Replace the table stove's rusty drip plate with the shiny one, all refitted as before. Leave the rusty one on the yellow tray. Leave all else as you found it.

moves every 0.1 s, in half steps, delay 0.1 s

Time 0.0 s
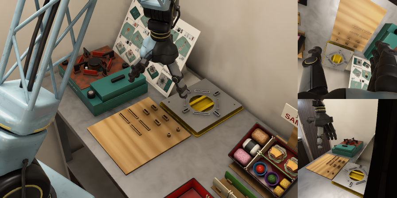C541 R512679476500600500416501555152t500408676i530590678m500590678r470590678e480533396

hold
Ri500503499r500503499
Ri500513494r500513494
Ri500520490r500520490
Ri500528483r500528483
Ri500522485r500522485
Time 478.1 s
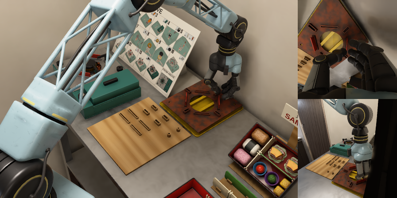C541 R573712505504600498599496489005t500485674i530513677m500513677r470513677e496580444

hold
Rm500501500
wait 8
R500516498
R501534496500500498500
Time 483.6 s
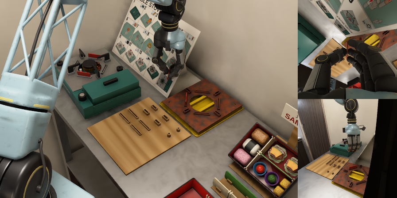C541 R521698519504600493599495485000t500487676i530509678m500510678r470509678e462563447

R402500539498504502500
R402500539496502501500
R402500539
R402500539498502502500
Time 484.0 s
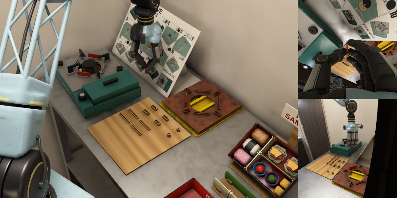C541 R499698527503599490598495483000t500487676i530509678m500510678r470509678e451564451

R402500537498504502500
R402500537496502501500
R404500539498502502500
R404500539498502502500
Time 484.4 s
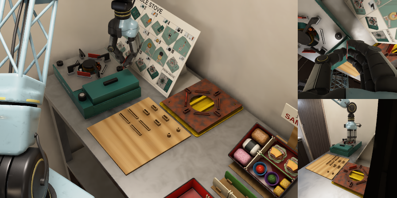C541 R478698536502599488598496481000t500488676i530509678m500510678r470509678e440566454

R415508533498502502500
R436524526498502500500
R464534515
R485530506
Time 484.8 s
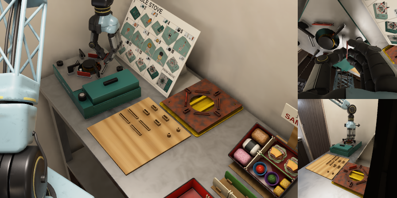C541 R458701544502599486598495479000t500487676i530509678m500510678r470509678e430573459

R498520498
R502508498
hold
hold
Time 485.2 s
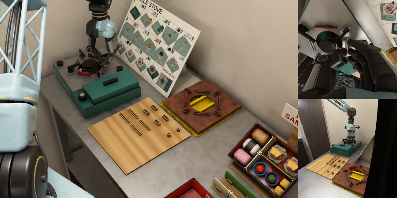C541 R458705544502599486598495479000t500488676i530509678m500510678r470509678e431574460

hold
R500504498
R500510498
R500512498
R500510498
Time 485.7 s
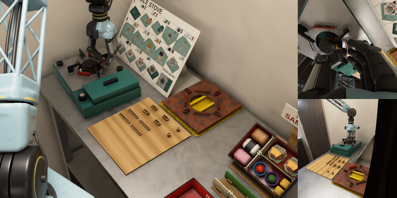C541 R458707544502599486598495479000t500487676i530509678m500510678r470509678e431575460

R500510498
R500510500
R500510502
R501506504
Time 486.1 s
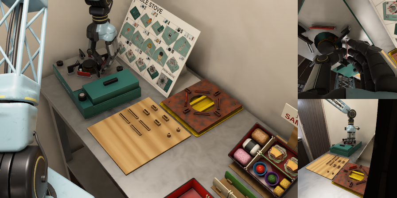C541 R458709544502599486598495479000t500487676i530509678m500510678r470509678e431576461

R501504504504500499500
R500504498517500496500
R499504492523500495500t500508496i500497499m500496499
R501504492515500496500
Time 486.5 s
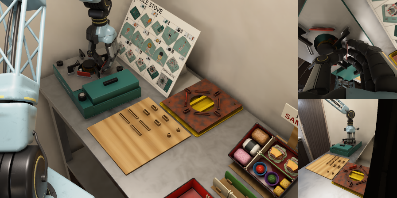C541 R458710544503600493598495479000t500487676i530509678m500509678r470509678e430574460

R501504496
hold
R500500500
hold
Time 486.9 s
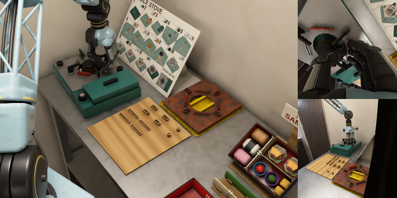C541 R458711544504600497598495479000t500488675i530510678m500510678r470509678e429571458

hold
Rt500504498i500498499m500497499r500498499
Rt500501500i500499500m500499500r500499500
Rt500499500i500501500m500501500r500501500
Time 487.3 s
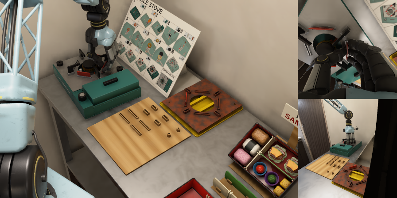C541 R458711544505600497598495479000t500487675i530510678m500510678r470509678e429571458

hold
Rt500499500i500502500m500501500r500501500
Rm500502500r500501500
Rt500498500i500503500m500503500r500502500
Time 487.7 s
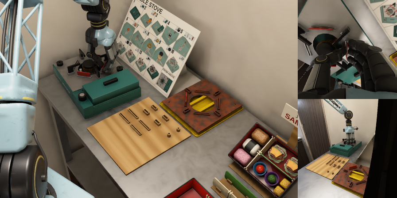C541 R458711544505600497598495479002t500486676i530511678m500511678r470511678e429571458

Ri500502500
hold
Ri500501500m500502500r500502500
Ri500501500r500502500
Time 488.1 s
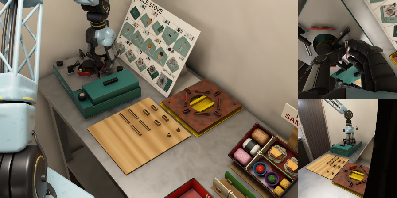C541 R458711544505600497598495479007t500484676i530513678m500514678r470513678e429571458

hold
Ri500501500
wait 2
R500488500t500499500
R500476500
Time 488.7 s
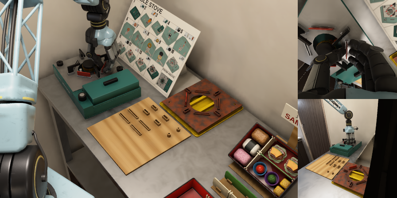C541 R458710544505600497598495479008t500484676i530514678m500515678r470514678e429570457

R500464500
R500462498t500498500i500502500m500501500r500502500
R508466497500494500500m500502500
R517472492500486500500r500502500
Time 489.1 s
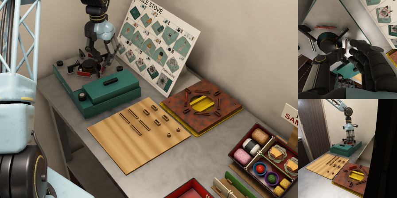C541 R458703544505600497598495480010t500483676i530515678m500515678r470515678e428567455

R534482484500466500500
R547494480500444502500
R558498478502434502500
R562500474502432502500
